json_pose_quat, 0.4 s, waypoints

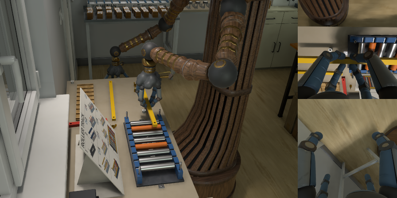R 417 -621 559, 0 0 -100, 0 100 0, 195, tips 0 -110 179, 109 0 179, 0 109 179, -109 0 179. L 476 202 898, 0 0 -100, -58 82 0, 27, tips 0 24 178, 23 1 178, -1 -23 178, -23 -1 178. Base. Camera 992 1494 1753, -32 -80 -51, -93 35 3
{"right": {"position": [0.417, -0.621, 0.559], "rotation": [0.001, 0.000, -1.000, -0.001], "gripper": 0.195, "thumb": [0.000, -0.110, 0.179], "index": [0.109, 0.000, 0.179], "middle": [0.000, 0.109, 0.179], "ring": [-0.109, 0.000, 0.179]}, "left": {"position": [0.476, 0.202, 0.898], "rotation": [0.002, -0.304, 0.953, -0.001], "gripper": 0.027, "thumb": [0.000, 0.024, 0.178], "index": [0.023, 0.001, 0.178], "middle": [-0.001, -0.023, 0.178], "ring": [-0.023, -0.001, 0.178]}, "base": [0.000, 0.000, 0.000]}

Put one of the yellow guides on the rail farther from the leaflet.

{"left": {"position": [0.470, 0.347, 0.906], "rotation": [0.001, -0.300, 0.954, 0.000], "gripper": 0.012, "thumb": [0.000, 0.015, 0.174], "index": [0.010, -0.006, 0.171], "middle": [0.006, -0.011, 0.172], "ring": [-0.010, 0.008, 0.171]}, "base": [0.000, 0.000, -0.001]}
